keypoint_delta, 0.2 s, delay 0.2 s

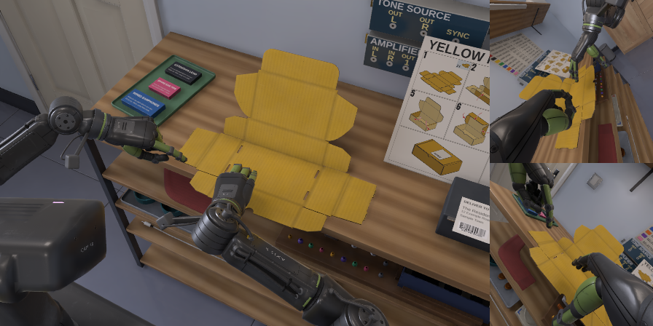R -71 864 626, 12 93 35, 10 -36 93, 96, tips 15 -12 123, 21 106 124, 4 106 126, -13 107 122, -28 104 102. L -240 837 730, 33 93 14, -94 32 8, 0, tips 32 -78 94, 28 -110 122, 5 -40 64, -10 -38 59, -22 -37 54. Base. Camera 1704, -4 76 65, 100 6 0

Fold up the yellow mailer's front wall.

R525474545507487444487537458t500500500i500500500m500500500r500500500l500500500 L509513471489503493489504500t501500501i500500500m500500501r500500500l500500501 B500500500
